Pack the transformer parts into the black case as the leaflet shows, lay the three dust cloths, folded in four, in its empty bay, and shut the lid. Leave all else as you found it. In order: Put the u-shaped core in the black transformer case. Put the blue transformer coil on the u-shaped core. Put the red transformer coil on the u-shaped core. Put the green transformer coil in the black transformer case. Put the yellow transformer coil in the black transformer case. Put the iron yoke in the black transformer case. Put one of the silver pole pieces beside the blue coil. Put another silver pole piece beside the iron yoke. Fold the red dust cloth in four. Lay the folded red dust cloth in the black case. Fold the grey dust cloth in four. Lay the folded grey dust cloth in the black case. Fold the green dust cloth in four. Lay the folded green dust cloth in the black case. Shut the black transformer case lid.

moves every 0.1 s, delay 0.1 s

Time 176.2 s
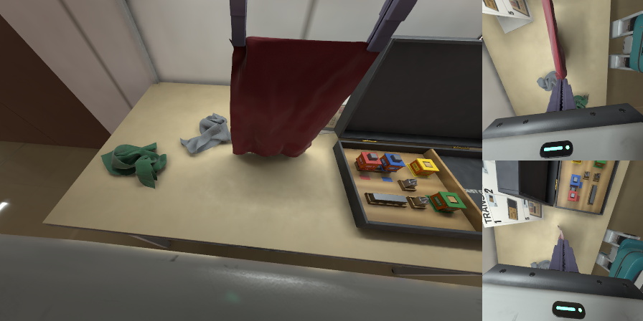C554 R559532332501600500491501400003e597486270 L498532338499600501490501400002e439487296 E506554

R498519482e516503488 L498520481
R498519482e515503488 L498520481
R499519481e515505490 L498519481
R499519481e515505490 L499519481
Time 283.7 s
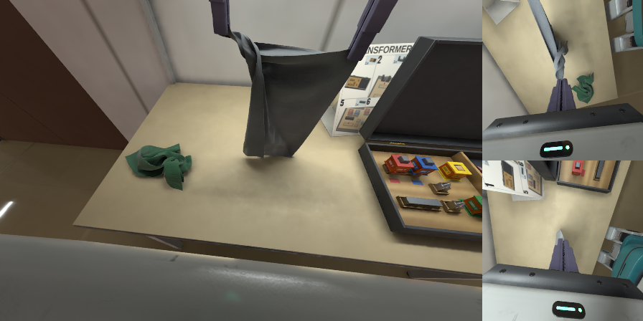C554 R552535333501600500490500400003e594489274 L490527341499600506465505407002e435482291 E506554

R498516488 L499514490502512500500e482500498
R498515489 L500514490502512500500
R499515488 L500514490502512500500
R499515487 L499514489502512501500
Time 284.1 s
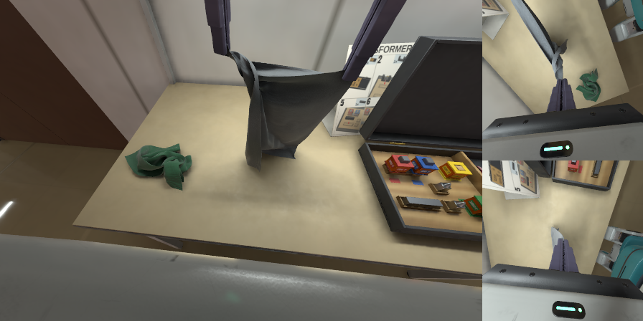C554 R552542328501600500490500400003e599491272 L490533337501600509448508415002e428482291 E506554

R498514486 L499514488502512501500
R498514486e510501493 L499514487502511502500
R498514486e509501493 L499514486503511502500
R499513486e509503494 L499515485503512502500
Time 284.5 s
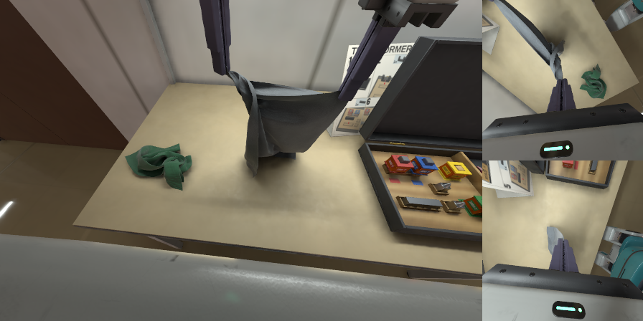C554 R551548322501600500490500401003e603492269 L489540331500599514434510426002e422483290 E506554

R499513486e509504495 L499515485502512502500
R499513487e509504495 L499514485502512501500
R499514487e508504495 L499515485502512502500
R499515487e508505495 L499515485502511502500
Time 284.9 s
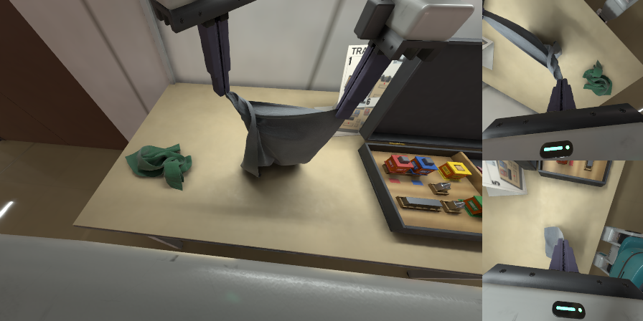C554 R550554316500600500490500400003e607494267 L489547324500598518421511439002e417484290 E506554

R499515488e507505496 L500515486502511502500
R499516489e507505497 L499515488502512502500
R499517491e507506498 L499516489502512502500
R499519493499500501500e505506499 L500516491502512502500
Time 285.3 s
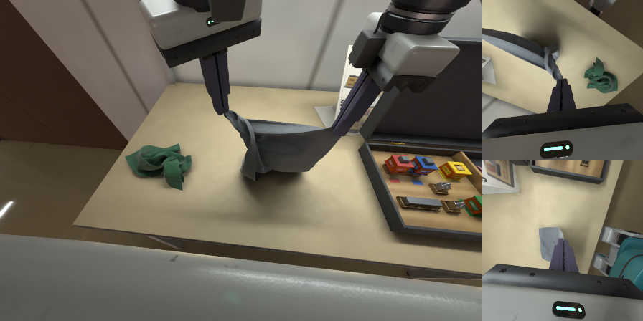C554 R550562311500600500490500400003e610496266 L489553318501598521411510455002e415486290 E506554

R500519497 L500516493502512502500
R500519500 L500516495503511502500e496503501
R500519503 L500516498503511502500e498503502
R501518504 L500515500502511502500e499504503
